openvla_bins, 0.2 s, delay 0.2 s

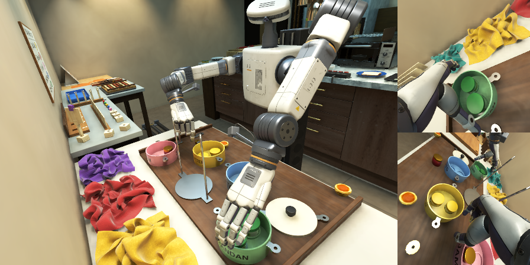R -39 12 860, 10 89 44, 38 37 -85, 29, tips 15 16 124, 15 77 125, 7 43 74, -10 40 66, -21 39 59. L 103 202 496, 10 89 44, 71 -37 60, 96, tips 15 31 112, 21 -124 113, 4 -125 114, -12 -125 110, -29 -121 88. Base. Camera 488, -10 -90 -43

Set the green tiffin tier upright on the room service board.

128 128 128 128 128 128 78 128 128 128 128 128 128 128 128 128 128 128 128 128 128 128 130 138 132 128 128 128 255 128 128 128 128 128 128 128 128 128 128 128 128 128 128 128 128 128 128
